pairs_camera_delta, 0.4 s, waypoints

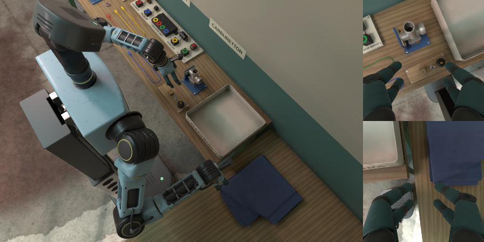R 149 231 1102, 25 25 93, 51 78 -35, 40, tips 19 -28 131, 19 28 131, -19 28 131, -19 -28 131. L -39 -213 1231, 33 31 89, 21 89 -40, 79, tips 19 48 131, 19 -48 131, -19 -48 131, -19 48 131. Base. Camera 2074, 0 -40 -91

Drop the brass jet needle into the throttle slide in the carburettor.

R: position x=+0 y=+0 z=+0 grip=+1 thumb thumb_x=+0 thumb_y=+0 thumb_z=+0 index index_x=+0 index_y=+1 index_z=+0 middle middle_x=+0 middle_y=+0 middle_z=+0 ring ring_x=+0 ring_y=+0 ring_z=+0 | L: position x=-1 y=+3 z=+9 grip=-19 thumb thumb_x=+0 thumb_y=-11 thumb_z=+0 index index_x=+0 index_y=+11 index_z=+0 middle middle_x=+0 middle_y=+10 middle_z=+0 ring ring_x=+0 ring_y=-10 ring_z=+0 | base forward=+0 left=+0 turn_left=+0.0
